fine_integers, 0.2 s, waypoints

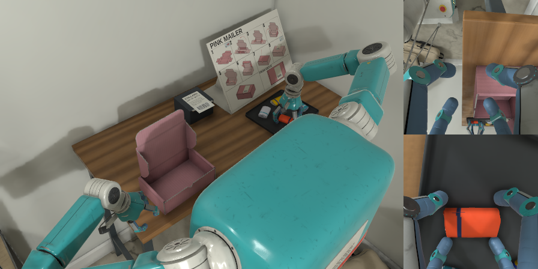R 378 -546 816, 0 1 -100, 89 -46 0, 71, tips 0 -42 123, 43 0 123, 0 42 123, -42 0 123. L 365 164 893, -2 -47 -88, 72 60 -34, 50, tips 0 32 123, 32 0 123, 0 -31 123, -32 0 123. Base. Camera -217 481 1841, 52 -49 -70, -69 -72 -1
37841,-54569,81604,-26804,-16331,-100,7084,0,-4240,12308,4270,0,12298,0,4184,12283,-4231,0,12263,36490,16404,89330,11413,26578,-6737,4973,0,3177,12328,3152,0,12334,0,-3135,12315,-3176,0,12332,0,0,0

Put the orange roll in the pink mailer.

37776,-54514,81400,-26764,-16305,-114,5454,0,-3240,12308,3270,0,12298,0,3182,12283,-3224,0,12262,36533,16373,89347,11415,26579,-6730,4981,0,3185,12326,3163,0,12328,0,-3146,12309,-3214,0,12354,5,0,1
